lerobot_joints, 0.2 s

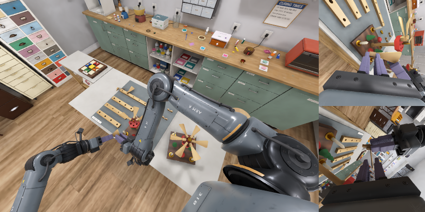R joints 90 1 -136 110 -40 -89 -143, 489 10 238, 94 22 -27, 1 75 66, 19. L joints 55 33 -63 76 -62 12 -89, 541 58 205, -1 -75 -67, -50 -57 65, 17. Torso joints 589. Base. Camera 209 -47 867, 37 -35 -86, -69 -72 0
{"right_j1.pos": 89.9, "right_j2.pos": 1.4, "right_j3.pos": -136.1, "right_j4.pos": 110.3, "right_j5.pos": -39.5, "right_j6.pos": -89.0, "right_j7.pos": -142.8, "right_grip.pos": 20, "left_j1.pos": 54.6, "left_j2.pos": 33.0, "left_j3.pos": -63.0, "left_j4.pos": 76.0, "left_j5.pos": -62.3, "left_j6.pos": 11.9, "left_j7.pos": -89.2, "left_grip.pos": 18, "t1.pos": 589.2, "forward.pos": 0.0, "left.pos": 0.0, "turn_left.pos": 0.0}

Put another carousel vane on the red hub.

{"right_j1.pos": 85.4, "right_j2.pos": 7.2, "right_j3.pos": -130.8, "right_j4.pos": 117.4, "right_j5.pos": -41.9, "right_j6.pos": -96.2, "right_j7.pos": -147.5, "right_grip.pos": 20, "left_j1.pos": 54.6, "left_j2.pos": 33.0, "left_j3.pos": -63.0, "left_j4.pos": 76.0, "left_j5.pos": -62.3, "left_j6.pos": 11.9, "left_j7.pos": -89.2, "left_grip.pos": 0, "t1.pos": 589.3, "forward.pos": 0.1, "left.pos": 0.0, "turn_left.pos": 0.0}
